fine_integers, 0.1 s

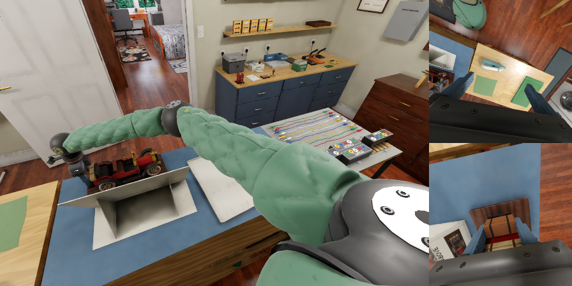R 910 140 87, 0 0 -100, 99 -13 0, 59. L 469 651 655, 0 0 -100, 0 100 0, 110. Base. Head -34 41. Camera 133 -38 789, 62 -42 -66, -56 -83 1
91029,13971,8700,23563,20749,-54,5894,46869,65084,65545,7,-31393,45,11000,0,0,0,-5895,7205

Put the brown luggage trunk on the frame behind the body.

90999,13832,8313,23570,20752,-51,4845,46874,65043,65553,3,-31390,42,11000,-1,-1,-2,-5892,7206
